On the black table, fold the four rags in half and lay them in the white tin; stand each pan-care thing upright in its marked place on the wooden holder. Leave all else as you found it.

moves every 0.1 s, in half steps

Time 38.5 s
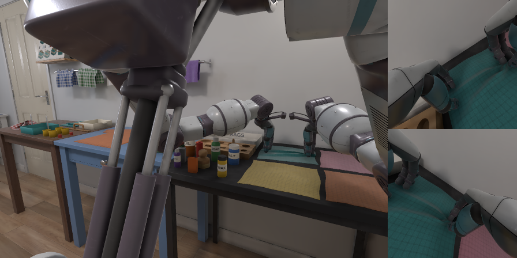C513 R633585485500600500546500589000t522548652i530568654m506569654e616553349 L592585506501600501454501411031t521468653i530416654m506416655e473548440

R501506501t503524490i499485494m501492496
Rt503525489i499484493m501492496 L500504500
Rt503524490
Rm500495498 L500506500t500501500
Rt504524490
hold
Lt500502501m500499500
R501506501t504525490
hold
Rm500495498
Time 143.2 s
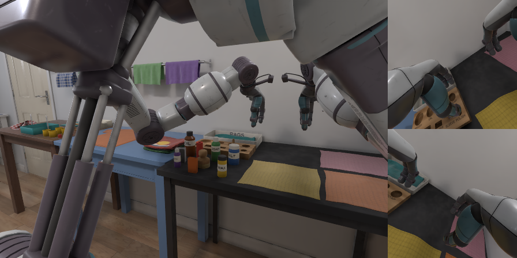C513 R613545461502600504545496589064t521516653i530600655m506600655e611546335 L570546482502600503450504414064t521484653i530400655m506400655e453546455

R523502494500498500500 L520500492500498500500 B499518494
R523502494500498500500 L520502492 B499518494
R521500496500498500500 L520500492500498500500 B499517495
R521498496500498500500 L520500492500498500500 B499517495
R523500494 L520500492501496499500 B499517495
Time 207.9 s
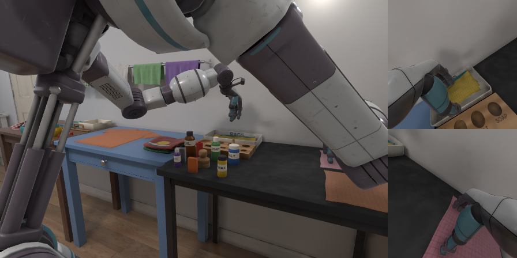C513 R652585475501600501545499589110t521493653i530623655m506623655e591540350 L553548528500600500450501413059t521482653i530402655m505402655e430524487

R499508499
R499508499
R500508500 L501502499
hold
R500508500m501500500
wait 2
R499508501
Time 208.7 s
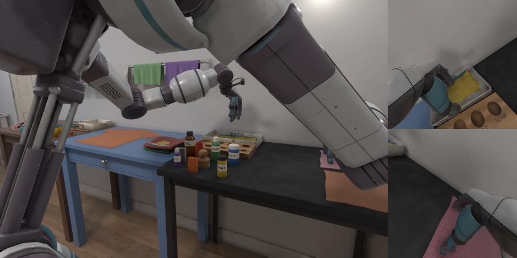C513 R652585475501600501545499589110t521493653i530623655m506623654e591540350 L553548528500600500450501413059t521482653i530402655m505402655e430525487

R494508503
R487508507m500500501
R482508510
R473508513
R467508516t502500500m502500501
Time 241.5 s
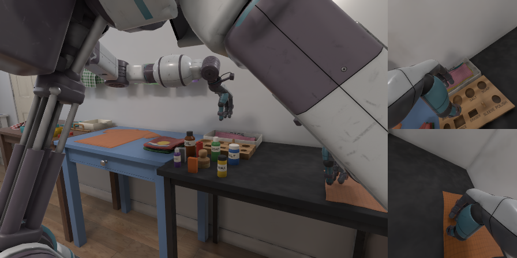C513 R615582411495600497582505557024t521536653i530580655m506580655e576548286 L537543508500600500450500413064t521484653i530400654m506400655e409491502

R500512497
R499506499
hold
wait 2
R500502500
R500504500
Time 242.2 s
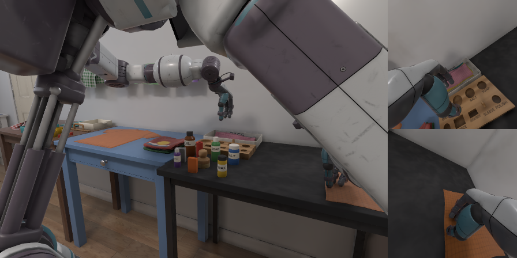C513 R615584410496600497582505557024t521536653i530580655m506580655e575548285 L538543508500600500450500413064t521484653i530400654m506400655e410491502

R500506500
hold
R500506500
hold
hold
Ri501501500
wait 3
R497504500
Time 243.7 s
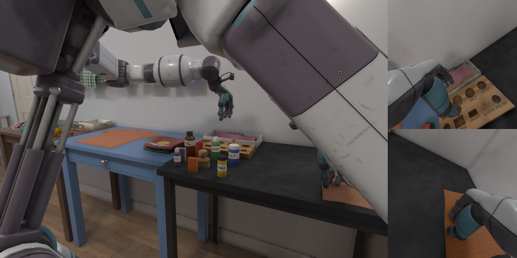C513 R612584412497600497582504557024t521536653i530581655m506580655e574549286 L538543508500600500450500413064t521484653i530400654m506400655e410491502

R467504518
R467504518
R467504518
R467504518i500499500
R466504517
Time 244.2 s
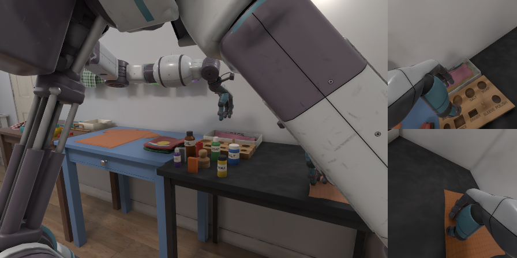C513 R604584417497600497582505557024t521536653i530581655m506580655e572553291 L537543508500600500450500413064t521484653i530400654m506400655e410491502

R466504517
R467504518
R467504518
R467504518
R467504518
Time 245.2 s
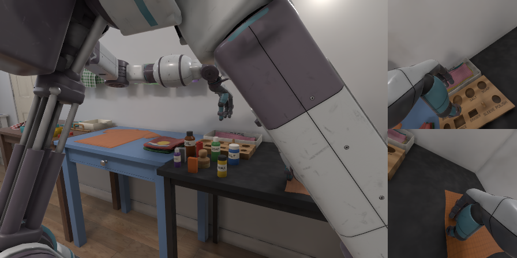C513 R588584425496600497582505557024t521536653i530580654m506580655e566560300 L537543508500600500450500413064t521484653i530400654m506400655e410491502

R467504518
R467504518i500500501
R466504517
R466504517
R467504518i501499500
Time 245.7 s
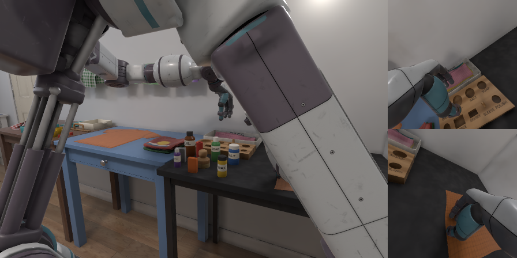C513 R581584429497600497582505557024t521536653i529581655m506580655e563564306 L538543508500600500450500413064t521484653i530400654m506400655e410491502

R467504518
R467504518i501499499
R466504517
R467504518
R467502518
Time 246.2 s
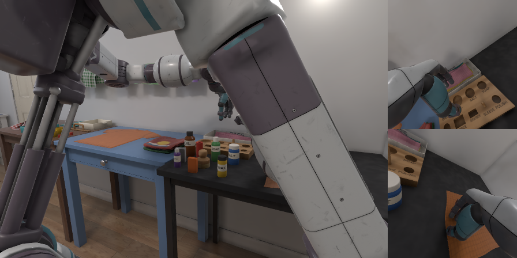C513 R572585434496600497582505557024t521536653i530580654m506580655e560567311 L537543508500600500450500413064t521484653i530400654m506400655e410491502

R467502518
R469502517
R472504514
R476504513
R482504510
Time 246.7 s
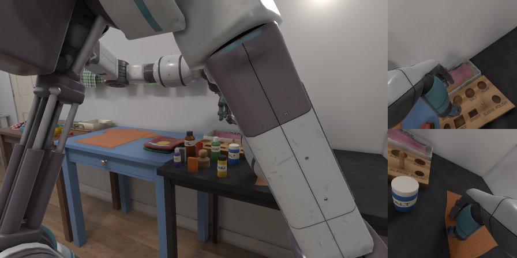C513 R565585438496600497582505557024t521536653i530580654m506580655e556569317 L538543508500600500450500413064t521484653i530400654m506400655e410491502

R486504508
hold
hold
hold
R497496500t501496500i500504501m500503500
R497490500t501493500i500508501m500508500
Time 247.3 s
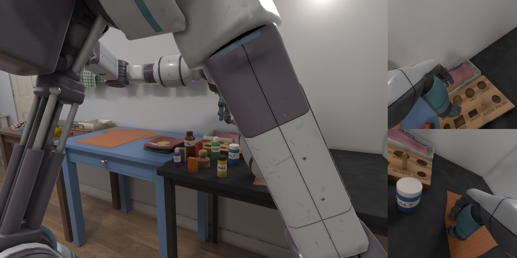C513 R564584438496600497582505557025t521535653i530581655m506581655e555570318 L538543508500600500450500413064t521484653i530400654m506400655e410491502

R499480501500498500500t500490500i500512500m500511499
R501470501501498499500t500489500i500511500m500511500
R506462497501494499500t500489500i500510499m500510500
R511462494501492499500t500490500i500509500m500509500 L501500499
R523466492501490499500t500493500i500506500 L504500490
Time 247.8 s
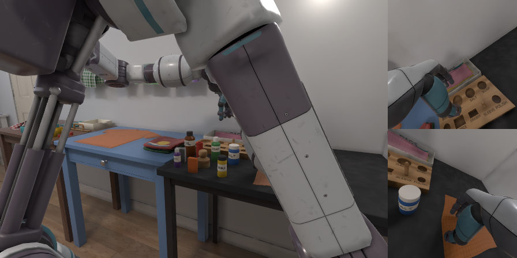C513 R565577438497600497580504560054t521521653i530596655m506596654e558568319 L537543508500600500450500413064t521484653i530400654m506400655e410491502

R533476487501488499500e534476475 L507502482
R541482484503488497500e537472466 L511502469
R542486483501488499500 L516500459
R541490482503488500500 L518504448499500501500
R544490484503488500500 L523504443
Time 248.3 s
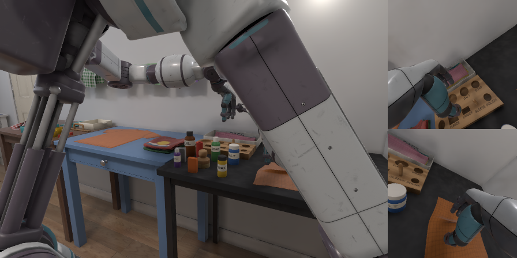C513 R574572435499600499573501568064t521516653i530600655m506600654e567562311 L540543500500600500450500413064t521484653i530400654m506400655e414492502

R544492484501490499500 L525504438e542506497
R544492484501490499500 L525504438
R544494482501488499500 L528504438
R542496483500488500500 L528506438
R544496484500490500500 L530506439
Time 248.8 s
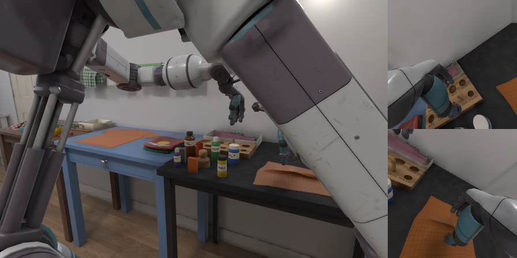C513 R586570430500600500565500576064t521516653i530600655m506600654e573556303 L548544483500600500450500413064t521484653i530400654m506400655e426495500

R545496483503490500500 L531508441e554508492
R542496483503488500500 L533510442e557506489
R545496483500488500500 L534508443e557510486
R545498483500488500500 L535508442501500499500e557514483
R542502483501488501500 L535512442e558516482
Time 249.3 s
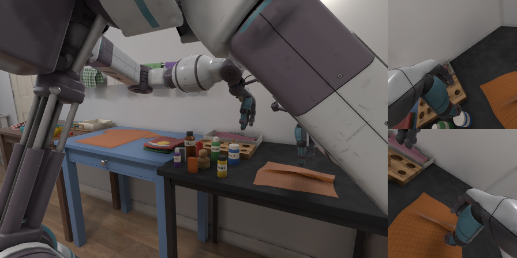C513 R598569426501600500556499583064t521516653i530600655m506600654e579548294 L556547467500600500450500413064t521484653i530400654m506400655e441498497

R544500484501488501500 L534514443e558516479
R544502484500488500500 L534514443501500501500e557516477
R540504486501488499500 L533516442503498500500e557516475
R531506489500490500500 L531520443e552518473
R523504492500492500500 L525530449500498500500e544522473
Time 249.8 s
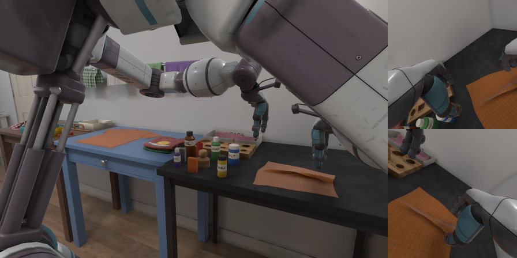C513 R609569422500600501547499588064t521516653i530600655m506600654e583541288 L565551452500600501451501413064t521484653i530400654m506400655e455503491

R517502494500494500500 L518540453500498500500e534528475
R508502497 L513552462e524532476
L508558475500496500500e516532479
L503556483e507530482
L501546487500496497500e501526487
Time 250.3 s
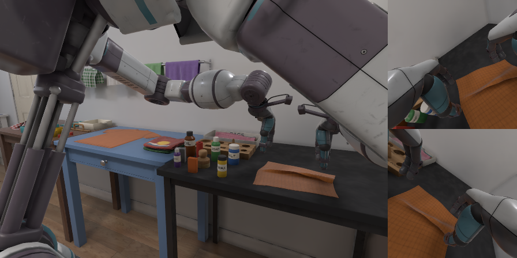C513 R611570421501600501545499589064t521516653i530600655m506600654e584540287 L568563444500600501453501412064t521484653i530400654m506400655e461511485

L501534493
L500526494
L500512497500500500500
hold
hold
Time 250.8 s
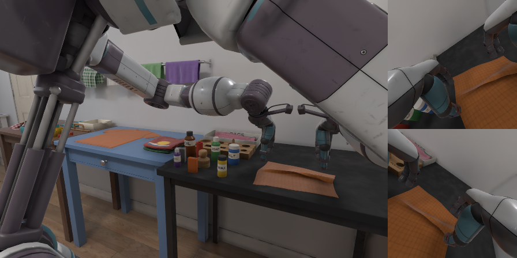C513 R611570421501600501545499589064t521516653i530600655m506600654e584540287 L569569442501600501454502411064t521484653i530400654m506400655e461514483

R500504497 L501504499
R500510494500502500500 L503510497500502500500
R503516492 L504516496
R503520489503504500500 L504520496500502500500
R504524487 L504526493500504500500
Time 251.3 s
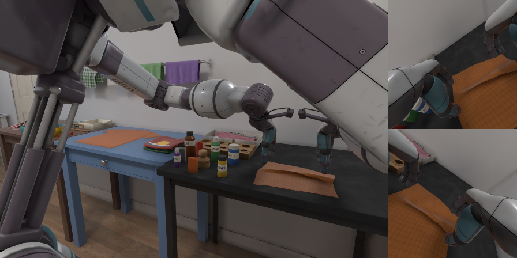C513 R611573419500600502547498588064t521516653i530600655m506600654e583540285 L570573441501600501453501412064t521484653i530400654m506400655e462515482

R503530489501504499500 L504532493
R501534493 L504534496500502500500e501508493
R500534497500502500500 L501534499
R501528499 L501528501
R500526500 L499526499
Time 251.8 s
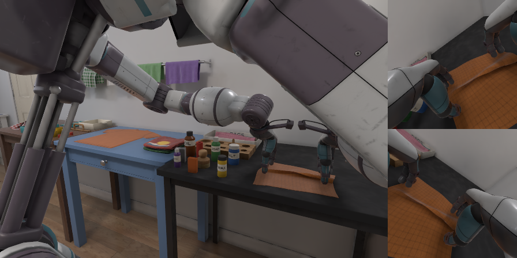C513 R612581418501600502549498587064t521516653i530600655m506600654e579543282 L570582440500600501452501412064t521484653i530400654m506400655e462518480

R500518500 L500518500
R500514500 L500514500
R500508500
hold
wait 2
R500502500 L500502500
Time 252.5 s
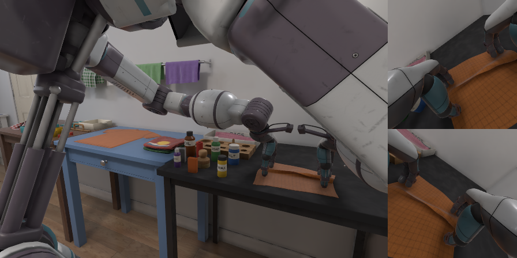C513 R612584418501600502549498587064t521516653i530600655m506600654e578544282 L570584440501600501452501412064t521484653i530400654m506400655e461520480

R500504500 L500504500
R500504500 L500506500
R500504500 L500504500
R500506500 L500504500
L500506500
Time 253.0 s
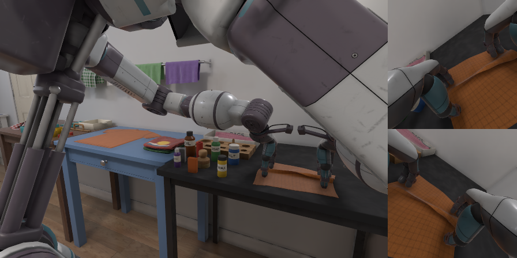C513 R612585418501600502549498587064t521516653i530600655m506600654e578544282 L570585440501600501452501412064t521484653i530400654m506400655e461520479

R500504500
hold
hold
R500506500
Rt501499500
Lt500500501
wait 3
R500504500500500500500 Lt500501500
R500504500499500501500t501497500i499502499m500502500
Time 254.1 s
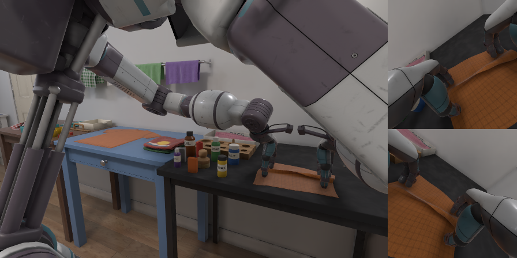C513 R612585418501600501548498587064t521516653i530600655m506600654e578544283 L570585440500600501452501412063t521484654i530400654m506400654e461520479

Rt501493500i499506499m500506500
R500506500t501488500i499510500m500510500
Rt500488500i500511500m501516500
Rt500485499i501510500m501519500 Lt500501499
Rt500484499i501509500m501521500
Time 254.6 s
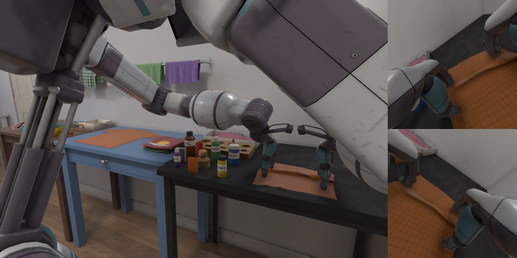C513 R612585418500600501549499587090t522502653i529613654m506612654e578544283 L570585440500600501452501412064t521484653i530400654m506400654e461520479

Rt500483498i500509500m500522499
Rt500491499i500510500m500523498 Lt500501500
Rt500495499i500510499m500521497
R501504501t500499500i500507499m500514498
R501504501i500505499m500498501
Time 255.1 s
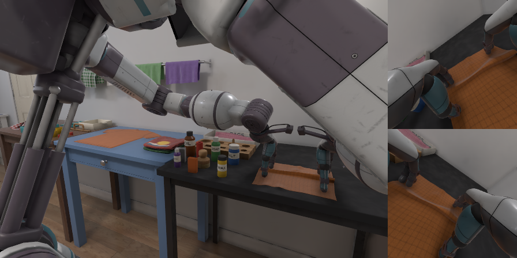C513 R612585418500600501548499587119t522486651i530627654m506642651e578544283 L570585440501600501452501412064t521485653i530400654m506400654e461520479

Rm499488503
R500504500m499487503
Rm500490502 Lt500501501
Ri500499500m500491502
R500506497t500501500m500490502
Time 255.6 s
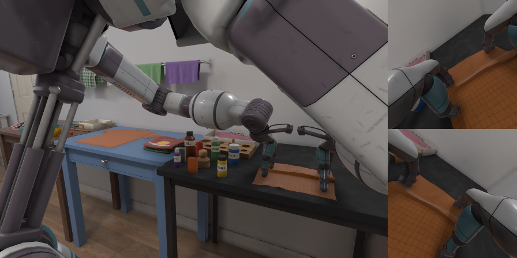C513 R612585418501600502548498588119t522485651i530630653m506635653e578544283 L570585440501600501452501412064t521484653i530400654m506400654e461520479

Rm500490502
Rm500489502 Lt501501500
Rt500502501m500489502
Rt500503501m500489502
Rt500504501
hold
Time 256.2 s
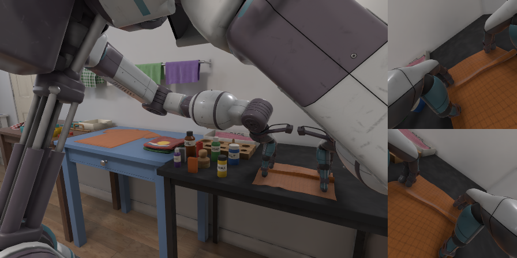C513 R612585418501600502548498588119t522488652i530630653m506631654e577544283 L570585440500600501452501412064t521484653i530400654m506400654e461520479

Rt499504500m500490501
R499506499
Lt500501500
Rt500502500
hold
Rt501502501
Rm500493501
Rm500494502 Lm500499500
hold
Rt501500500
Rm500495501
R500506500m500496501
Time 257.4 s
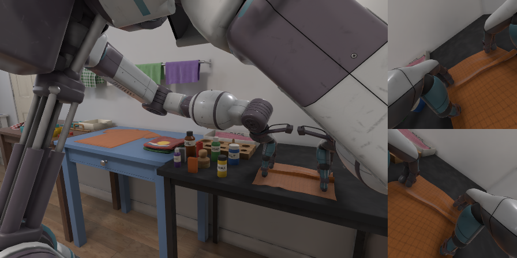C513 R612585418501600502548498588117t522492652i530630653m506628655e577544283 L570585440500600501452501412064t521484653i530400654m506400654e461520479

hold
hold
Rt500496500m500497500
Rt499495499m500498500 Lt500502500
Rt499496499
Rt499497499
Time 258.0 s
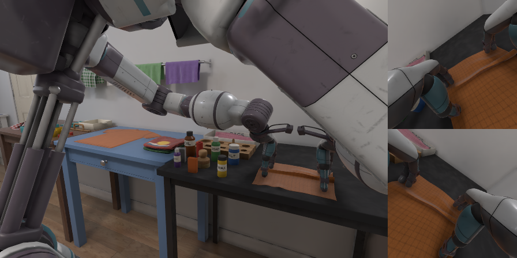C513 R612585418501600502548498587119t521487652i530630653m506628655e577544283 L570585440500600501452501412064t521484653i530400654m506400654e461520479

Rm500498500
Rt500499500m501499500 Lm499500500
hold
hold
R499506499m500499500
Rm500500501
Lm501500500
hold
R500506500
hold
hold
Rm500501500
Lm500500501
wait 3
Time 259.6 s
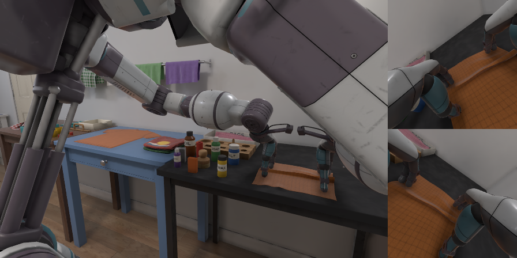C513 R612585418501600502549498587119t521486652i530630653m506630655e577544282 L570585440501600501452501412064t521484653i530400654m506400655e461520479

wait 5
Lm500500499
R501498501500500500500m500502499
R501492501499500501500
R500486500t500508502i500492502m500497500
R499484496500500500500t500512502i500488502m500492501
R496488493t500514501i500487501m500489500
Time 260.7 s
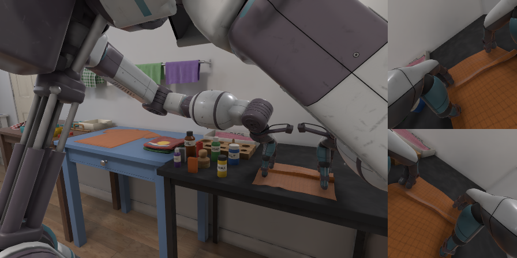C513 R612583418500600502549498587117t521490653i530625654m506629654e578543282 L570585440500600501452501412064t521485653i530400654m506400654e461520479

R497494494t500512500i500489500m500489500 Lt501500500
R500500497t500510500i500490500m500490500
Rt500510500i500490500m500490500
Rt500510500i500490500m500489500 Lt501501501
R500500500t500510500i500491500m500489500
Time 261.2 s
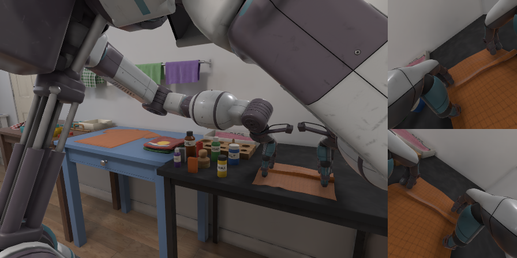C513 R611582417501600502549498587080t521509653i530606655m506612654e578543281 L570585440500600501452501412064t521484653i530400654m506400654e461520479

Rt500503500i500496500m500489500
Rt500502500i500497500m500495500
Rt500499500m499500500
Rt500507499i500494499m500499499
R500504500t500501500i500499500m500498500 Lt501501500
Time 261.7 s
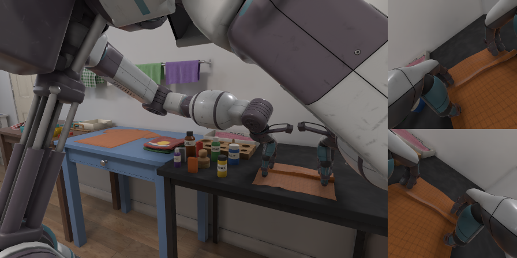C513 R611582417501600502549498587064t522516653i530598655m506602654e578543281 L570585440500600501452501412064t521484654i530400654m506400654e461520479

R499508499t500503500i500499500
R499512499t500499500i500503500
R500510497
R499508499t500499500 Lt501501499
R500504500
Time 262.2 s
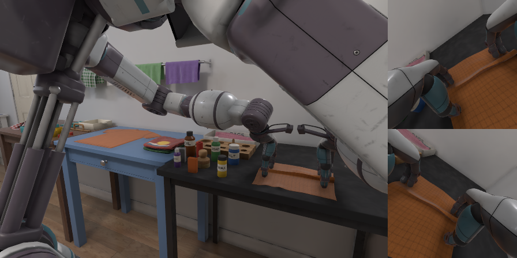C513 R611584416501600502549498587062t522517653i530599654m506599654e577543281 L570585440500600501452501412064t521484654i530400654m506400654e461520479

hold
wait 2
R500502500 Lm500500501
R500504500 L500504500503500500500t501501501
R500506500
R500506500 Lt501500501
